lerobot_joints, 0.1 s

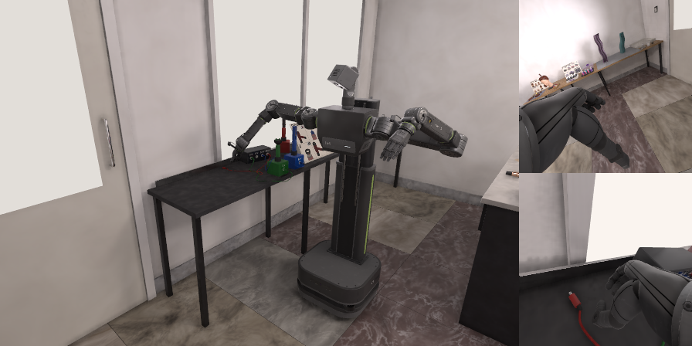R joints 59 105 -105 88 48 -57 161, 196 -755 54, 30 -32 -90, -76 -66 -1, 13, tips 14 21 91, 14 57 92, 5 37 63, -8 33 56, -18 33 50. L joints 129 107 -96 134 91 -73 42, 379 349 351, 17 -30 -94, -98 -12 -14, 81, tips 13 10 103, 18 -89 104, 3 -90 105, -11 -90 102, -24 -88 86. Torso joints 689. Base. Camera 1659 811 743, -70 -63 -34, -66 75 -1
{"right_j1.pos": 59.3, "right_j2.pos": 104.7, "right_j3.pos": -105.2, "right_j4.pos": 87.7, "right_j5.pos": 47.6, "right_j6.pos": -56.8, "right_j7.pos": 161.1, "right_grip.pos": 16, "right_thumb_x.pos": 14.0, "right_thumb_y.pos": 21.4, "right_thumb_z.pos": 90.8, "right_index_x.pos": 14.2, "right_index_y.pos": 57.4, "right_index_z.pos": 91.8, "right_middle_x.pos": 5.4, "right_middle_y.pos": 36.9, "right_middle_z.pos": 62.8, "right_ring_x.pos": -8.2, "right_ring_y.pos": 33.4, "right_ring_z.pos": 55.7, "right_little_x.pos": -17.5, "right_little_y.pos": 32.8, "right_little_z.pos": 49.8, "left_j1.pos": 128.8, "left_j2.pos": 106.6, "left_j3.pos": -96.2, "left_j4.pos": 133.9, "left_j5.pos": 90.6, "left_j6.pos": -73.1, "left_j7.pos": 42.2, "left_grip.pos": 100, "left_thumb_x.pos": 12.7, "left_thumb_y.pos": 10.3, "left_thumb_z.pos": 103.3, "left_index_x.pos": 17.7, "left_index_y.pos": -89.0, "left_index_z.pos": 104.3, "left_middle_x.pos": 3.3, "left_middle_y.pos": -89.5, "left_middle_z.pos": 105.2, "left_ring_x.pos": -10.5, "left_ring_y.pos": -90.1, "left_ring_z.pos": 102.1, "left_little_x.pos": -23.7, "left_little_y.pos": -87.9, "left_little_z.pos": 85.7, "t1.pos": 688.6, "forward.pos": 0.0, "left.pos": 0.0, "turn_left.pos": 0.0}

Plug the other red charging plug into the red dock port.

{"right_j1.pos": 59.0, "right_j2.pos": 103.1, "right_j3.pos": -105.8, "right_j4.pos": 85.8, "right_j5.pos": 47.9, "right_j6.pos": -57.0, "right_j7.pos": 162.1, "right_grip.pos": 17, "right_thumb_x.pos": 14.0, "right_thumb_y.pos": 21.6, "right_thumb_z.pos": 90.8, "right_index_x.pos": 14.2, "right_index_y.pos": 57.3, "right_index_z.pos": 91.8, "right_middle_x.pos": 5.4, "right_middle_y.pos": 36.9, "right_middle_z.pos": 62.8, "right_ring_x.pos": -8.2, "right_ring_y.pos": 33.4, "right_ring_z.pos": 56.0, "right_little_x.pos": -17.7, "right_little_y.pos": 33.0, "right_little_z.pos": 49.0, "left_j1.pos": 128.8, "left_j2.pos": 106.6, "left_j3.pos": -96.2, "left_j4.pos": 133.9, "left_j5.pos": 90.6, "left_j6.pos": -73.2, "left_j7.pos": 42.2, "left_grip.pos": 100, "left_thumb_x.pos": 12.6, "left_thumb_y.pos": 10.3, "left_thumb_z.pos": 103.3, "left_index_x.pos": 17.8, "left_index_y.pos": -89.0, "left_index_z.pos": 104.3, "left_middle_x.pos": 3.3, "left_middle_y.pos": -89.5, "left_middle_z.pos": 105.2, "left_ring_x.pos": -10.6, "left_ring_y.pos": -90.1, "left_ring_z.pos": 102.1, "left_little_x.pos": -23.7, "left_little_y.pos": -87.9, "left_little_z.pos": 85.7, "t1.pos": 688.7, "forward.pos": -0.1, "left.pos": 0.0, "turn_left.pos": 0.0}
